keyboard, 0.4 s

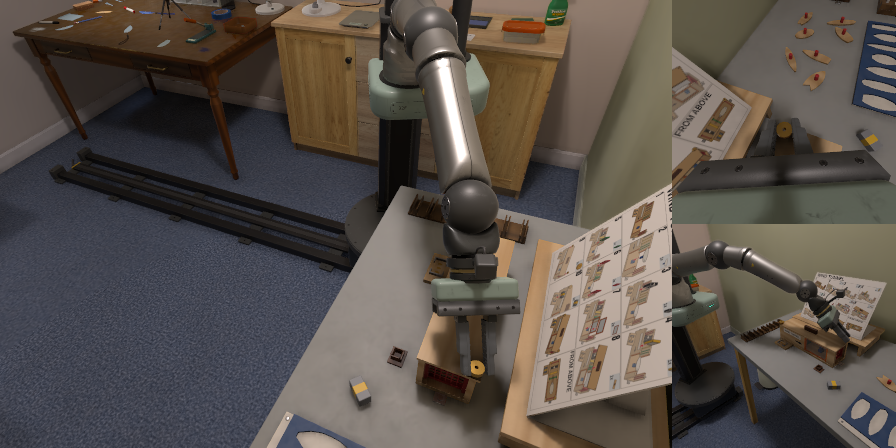R 165 571 312, -1 70 -71, -100 -1 0, 21. Base. Camera 671, -4 68 73, 100 6 0

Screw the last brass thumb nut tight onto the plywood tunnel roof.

> w1 e1 z5
